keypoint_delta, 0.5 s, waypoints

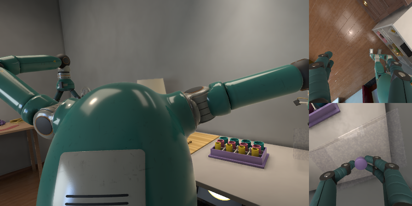R 675 258 756, 2 100 1, 86 -2 52, 20, tips 0 -20 145, 12 18 147, -12 18 146. L -453 104 925, 0 100 0, 100 0 -8, 126, tips 0 75 145, 12 -74 147, -12 -74 147. Base. Camera 404, -1 12 99, 100 7 0

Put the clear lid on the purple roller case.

R378459550523500500471501506t500526488i500479491m500481492 L499500500
